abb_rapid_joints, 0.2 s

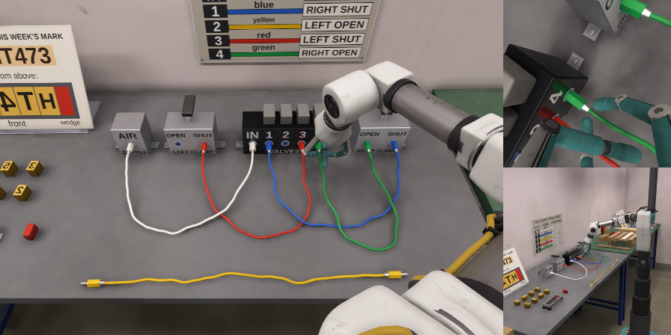R joints 60 66 -74 82 -111 57 26, 624 -436 907, 38 -5 -92, -92 11 -39, 43, tips 0 53 154, 13 8 199, -14 7 200. Torso joints 468. Base. Camera 41 -193 1594, 62 -7 -78, -13 -99 -2
MoveAbsJ [60.4,65.7,-73.6,81.6,-110.8,56.5,26.3], vmax, fine, tool0;
g_MoveTo 43.3;
Set_thumb [0.0,53.2,154.1];
Set_index [13.2,7.8,199.5];
Set_middle [-13.7,7.5,199.7];
Set_torso [468.5];
Set_base [0.0,0.0,0.0];

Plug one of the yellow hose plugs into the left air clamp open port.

MoveAbsJ [61.5,68.2,-72.5,83.5,-106.0,57.5,16.5], vmax, fine, tool0;
g_MoveTo 43.5;
Set_thumb [0.0,53.3,154.5];
Set_index [13.1,7.7,199.5];
Set_middle [-13.8,8.2,199.8];
Set_base [0.2,-0.1,0.0];
